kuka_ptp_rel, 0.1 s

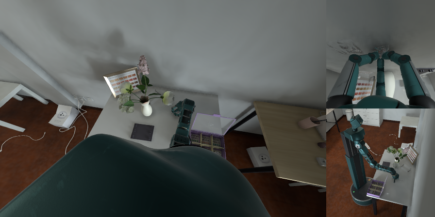R joints -21 24 69 9 -60 -151, 503 248 21, -21 40 -89, -97 -1 23, 6, tips 0 -12 151, 10 6 151, -9 5 151. Torso joints 679. Base. Head 38 58. Camera 84 43 809, 42 33 -85, 62 -79 0

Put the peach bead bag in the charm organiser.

PTP_REL {A1 0.12, A2 -0.14, A3 0.26, A4 0.06, A5 -0.13, A6 -0.12}
GRIP(0.0)
